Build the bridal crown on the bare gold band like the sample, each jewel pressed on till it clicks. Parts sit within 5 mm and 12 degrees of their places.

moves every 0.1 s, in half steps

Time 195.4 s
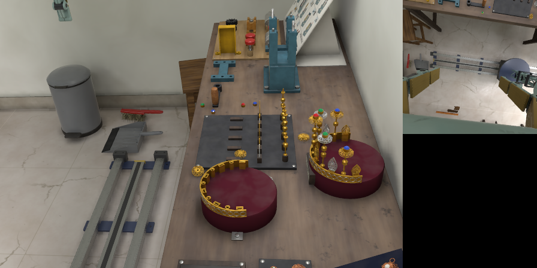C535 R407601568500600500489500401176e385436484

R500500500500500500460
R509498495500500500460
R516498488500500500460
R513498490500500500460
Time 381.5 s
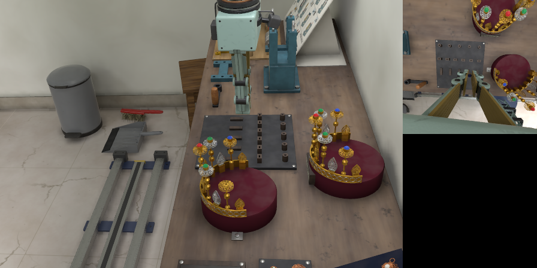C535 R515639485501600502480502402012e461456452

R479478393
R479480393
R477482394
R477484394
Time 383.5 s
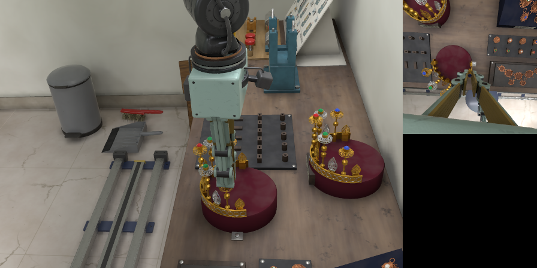C535 R503640423500600500480500402012e465443413

R500510500
hold
R500502500
hold
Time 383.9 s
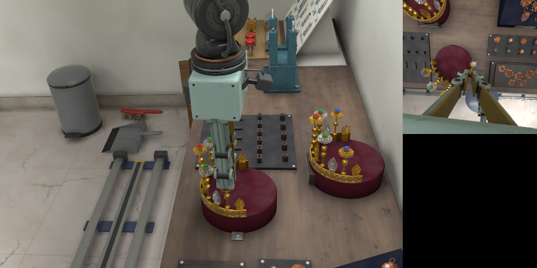C535 R503640423500600500480500402012e466444413

hold
hold
R500502500500500500510
R500502500500500500508
hold
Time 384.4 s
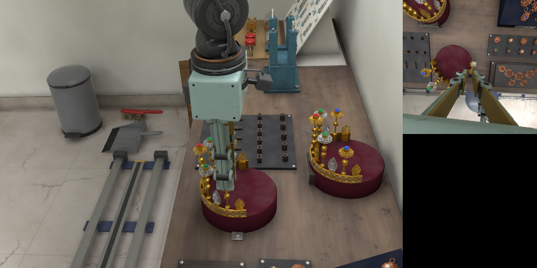C535 R503641423500600500480500402021e466444414

hold
hold
R500492500
R500484500
R497482499
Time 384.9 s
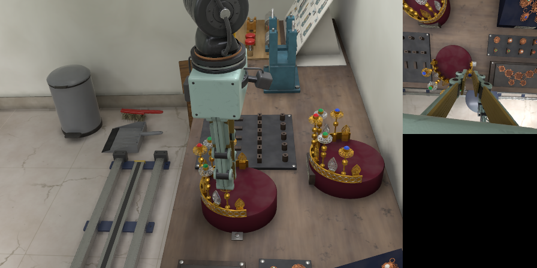C535 R503639423500600500480500402020e464443413

R500486500
R500492500
hold
hold
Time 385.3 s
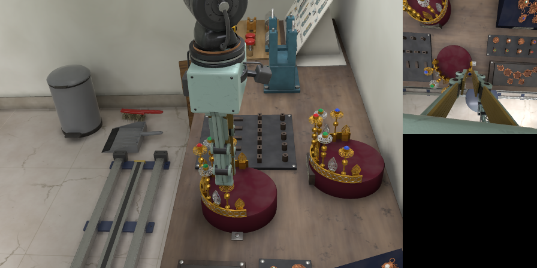C535 R502637423500600500480500402020e463442413

R500502500500500500480
R500500500
hold
hold
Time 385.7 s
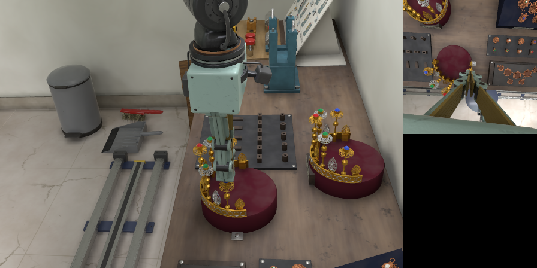C535 R502637423500600500480500402000e463442413

hold
hold
R500504500
R500512500
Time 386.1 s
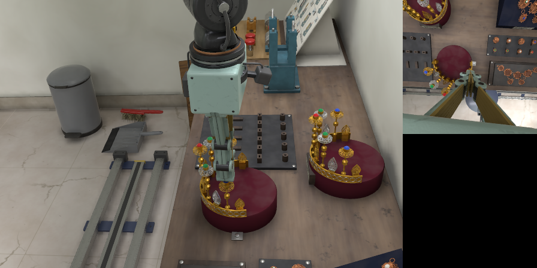C535 R502638423500600500480500402000e463442413

R500520500
R500522500
R500528500
R500534500
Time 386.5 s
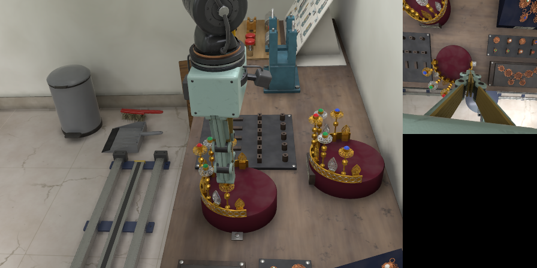C535 R502639423500600500480500402000e464443413

R500538500
hold
hold
R500520500
R500498500500500500540
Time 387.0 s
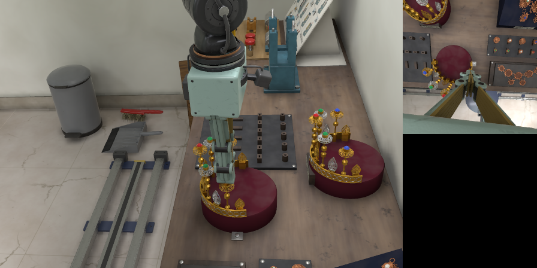C535 R503639423500600500480500402000e464443413

R501458497500500500540
R502414492500500500540
R512392480500500500540
R524398466501500502530
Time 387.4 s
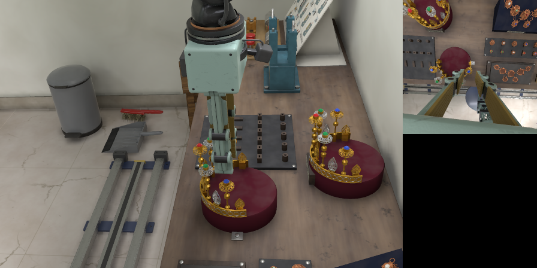C535 R503624421501600500480500402045e453433409

R539420446
R543440434
R545466438498500501500
R539484446
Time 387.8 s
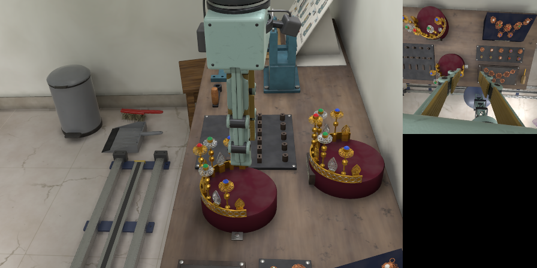C535 R512610409500600501480501402060e447428399

R527494462
R518498474
R508500489
hold
